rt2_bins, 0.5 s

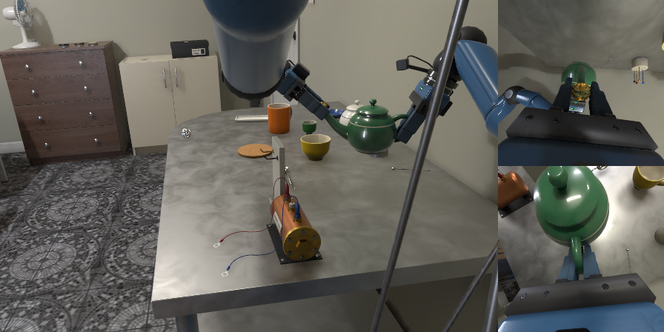R 608 -193 147, 15 46 -87, 95 -30 0, 14. L 662 -19 206, -22 -71 -67, 95 -30 0, 33. Base. Camera -236 271 457, 92 -12 -38, -14 -99 -5

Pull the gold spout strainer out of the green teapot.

0 128 128 128 128 128 128 255 129 132 133 128 128 128 184 128 128 128
